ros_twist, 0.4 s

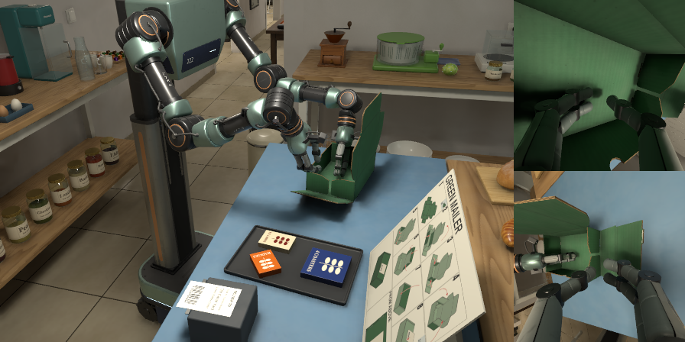R 613 -208 158, 25 49 -83, 2 -86 -51, 9, tips 0 -13 144, 12 14 146, -12 13 146. L 622 0 26, 7 -55 -83, 9 -83 56, 19, tips 0 19 146, 12 -17 146, -12 -17 146. Base. Camera 979 -1244 734, -41 77 -48, 89 46 -3

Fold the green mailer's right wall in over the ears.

right_twist: {linear: {x: -0.037, y: -0.180, z: -0.153}, angular: {x: 0.59, y: -0.30, z: 0.35}}
right_gripper: {position: 0.010}
right_thumb: {thumb_x: 0.000, thumb_y: -0.011, thumb_z: 0.005}
right_index: {index_x: 0.000, index_y: 0.006, index_z: 0.003}
right_middle: {middle_x: 0.000, middle_y: 0.009, middle_z: 0.003}
left_twist: {linear: {x: 0.000, y: -0.001, z: 0.000}, angular: {x: 0.00, y: 0.00, z: 0.00}}
left_gripper: {position: 0.034}
left_thumb: {thumb_x: 0.000, thumb_y: 0.000, thumb_z: 0.000}
left_index: {index_x: 0.000, index_y: -0.002, index_z: 0.003}
left_middle: {middle_x: 0.000, middle_y: -0.003, middle_z: 0.000}
cmd_vel: {linear: {x: 0.000, y: 0.000}, angular: {z: 0.000}}
